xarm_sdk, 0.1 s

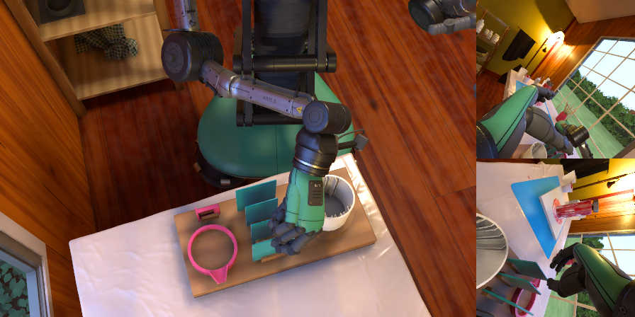R 632 -43 908, 17 -59 -79, 96 28 0, 19, tips 15 30 125, 23 64 125, 6 64 125, -10 40 66, -22 39 60. L 439 217 1142, 35 -93 -13, -93 -33 -17, 96, tips 15 12 123, 21 -106 124, 4 -106 125, -13 -107 122, -28 -104 102. Camera 880 -88 1716, -44 -3 -90, 0 100 -3
right.set_servo_cartesian([631.6, -43.5, 908.0, 179.8, 37.8, 106.0])
right.set_gripper_position(169)
right.move_thumb(15.0, 29.9, 124.6)
right.move_index(23.3, 63.8, 125.0)
right.move_middle(6.0, 64.0, 124.7)
right.move_ring(-9.9, 40.4, 66.2)
right.move_little(-21.6, 39.2, 59.7)
left.set_servo_cartesian([439.4, 216.7, 1142.1, -128.6, -77.5, -121.1])
left.set_gripper_position(850)
left.move_thumb(15.0, 12.0, 123.1)
left.move_index(21.1, -105.6, 124.2)
left.move_middle(4.0, -106.2, 125.3)
left.move_ring(-12.6, -106.9, 121.5)
left.move_little(-28.1, -104.4, 102.2)

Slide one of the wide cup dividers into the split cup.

right.set_servo_cartesian([632.4, -46.4, 896.2, 180.2, 37.6, 105.9])
right.set_gripper_position(165)
right.move_thumb(15.2, 29.7, 123.8)
right.move_index(23.3, 64.0, 125.0)
right.move_middle(6.0, 64.1, 124.8)
right.move_little(-21.4, 39.2, 59.8)
left.set_servo_cartesian([439.2, 216.4, 1142.2, -128.5, -77.5, -121.2])
